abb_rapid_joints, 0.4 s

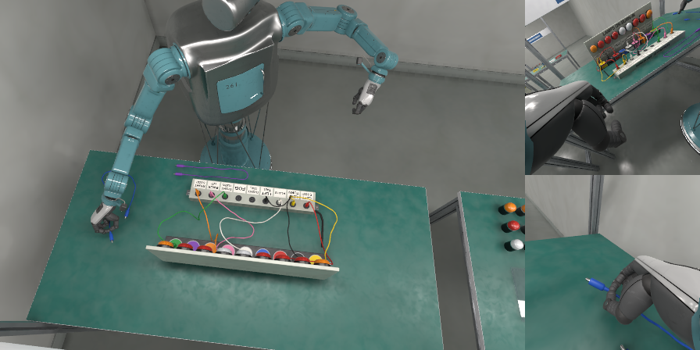R joints -10 29 40 92 6 -60 79, 324 -686 44, 46 -6 -88, -13 -99 1, 0, tips 18 40 106, 19 50 107, 7 45 63. L joints -9 68 19 105 101 -74 -30, 370 398 189, -17 -20 -96, -77 64 0, 10, tips 18 -29 106, 18 -64 107, 7 -44 75. Torso joints 351. Base. Camera 873 -370 1293, -35 23 -91, 50 87 3
T_ROB_R: MoveAbsJ [-9.6,28.9,39.6,91.8,5.5,-59.5,79.1], vmax, fine, tool0;
T_ROB_R: g_MoveTo 0.0;
T_ROB_R: Set_thumb [18.1,40.1,106.1];
T_ROB_R: Set_index [19.3,50.3,107.4];
T_ROB_R: Set_middle [6.6,44.8,62.9];
T_ROB_L: MoveAbsJ [-8.7,67.7,18.6,105.1,101.4,-74.2,-29.8], vmax, fine, tool0;
T_ROB_L: g_MoveTo 9.8;
T_ROB_L: Set_thumb [18.0,-29.2,106.1];
T_ROB_L: Set_index [17.6,-64.3,107.5];
T_ROB_L: Set_middle [6.6,-43.6,74.6];
Set_torso [351.3];
Set_base [0.0,0.0,0.0];

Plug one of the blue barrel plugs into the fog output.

T_ROB_R: MoveAbsJ [-15.3,45.6,37.6,98.4,24.6,-73.6,57.9], vmax, fine, tool0;
T_ROB_R: Set_thumb [22.1,64.0,87.1];
T_ROB_R: Set_index [25.4,28.3,88.4];
T_ROB_R: Set_middle [6.6,45.2,62.4];
T_ROB_L: MoveAbsJ [-8.7,67.7,18.5,105.0,101.4,-74.1,-29.8], vmax, fine, tool0;
T_ROB_L: g_MoveTo 9.6;
T_ROB_L: Set_thumb [18.1,-28.7,106.8];
T_ROB_L: Set_index [17.5,-64.0,107.4];
T_ROB_L: Set_middle [6.6,-43.7,74.7];
